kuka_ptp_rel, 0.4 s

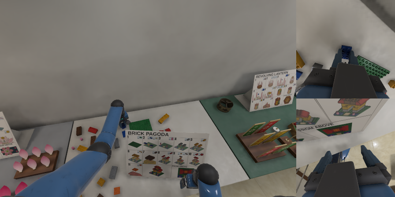R joints 2 -33 136 0 -103 0, 232 -221 79, 0 0 -100, -3 -100 0, 94. L joints -3 33 53 0 -85 36, 620 188 19, 0 0 -100, 55 -83 1, 24. Torso joints 666. Base. Camera 109 0 852, 68 0 -73, 0 -100 0

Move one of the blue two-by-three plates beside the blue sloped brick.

R: PTP_REL {A1 0.07, A2 -0.18, A3 0.12, A4 0.01, A5 0.12, A6 -0.07}
L: PTP_REL {A1 -0.02, A2 -0.95, A3 3.78, A4 -0.01, A5 -2.77, A6 0.03}
L: GRIP(0.4)
